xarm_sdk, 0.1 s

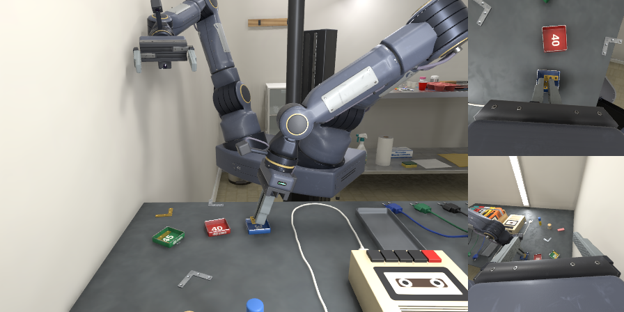R 470 -34 355, 53 75 -39, 82 -57 1, 110. L 424 190 32, 23 -22 -95, -69 -72 0, 9. Camera 928 558 379, -72 -62 -31, -65 76 -3
right.set_servo_cartesian([470.5, -34.2, 354.5, 178.6, -66.9, 56.3])
right.set_gripper_position(850)
left.set_servo_cartesian([424.1, 190.4, 31.9, -179.9, -18.4, -44.0])
left.set_gripper_position(68)

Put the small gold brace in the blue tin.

right.set_servo_cartesian([470.6, -34.2, 354.5, 178.5, -67.0, 56.3])
left.set_servo_cartesian([424.1, 189.5, 24.2, -179.7, -18.4, -44.3])
left.set_gripper_position(0)
